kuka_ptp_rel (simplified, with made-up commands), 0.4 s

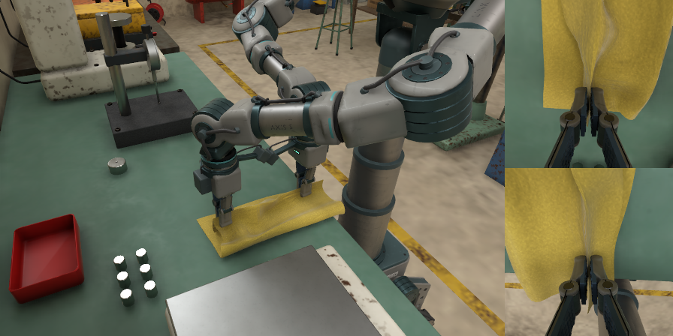R joints 56 -1 -95 86 56 -83 84, 328 124 24, 0 1 -100, 12 -99 -1, 2. L joints 66 28 -90 75 71 -74 -122, 531 153 40, 0 0 -100, -13 99 0, 3. Torso joints 510. Base. Camera 688 670 560, -32 -74 -60, -92 40 -1

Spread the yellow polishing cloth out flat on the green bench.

R: PTP_REL {A1 2.71, A2 -2.82, A3 1.82, A4 0.96, A5 2.24, A6 -2.99, A7 3.54}
R: GRIP(0.0)
L: PTP_REL {A1 2.13, A2 2.17, A3 1.01, A4 1.72, A5 1.78, A6 -2.22, A7 -3.48}
L: GRIP(0.0)
